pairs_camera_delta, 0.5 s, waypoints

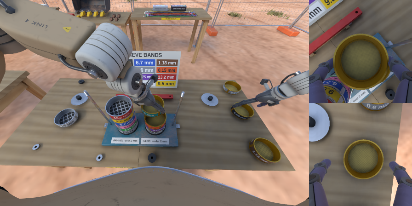R 516 15 569, 0 36 93, 100 -1 1, 121, tips 0 -69 146, 0 68 147. L -12 8 467, 25 28 93, 79 49 -36, 100, tips 0 59 146, 0 -57 147. Base. Camera 545, 0 -60 -80

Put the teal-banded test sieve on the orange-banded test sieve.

R: position x=+10 y=+3 z=+3 rotation rx=+0.2 ry=+1.0 rz=+0.7 grip=-1 thumb thumb_x=+0 thumb_y=+0 thumb_z=+0 index index_x=+0 index_y=+0 index_z=+0 | L: position x=+16 y=+30 z=-17 rotation rx=-0.4 ry=+1.9 rz=+2.8 grip=-15 thumb thumb_x=+0 thumb_y=-20 thumb_z=+1 index index_x=+0 index_y=+30 index_z=-1 | base forward=+0 left=+0 turn_left=+0.0
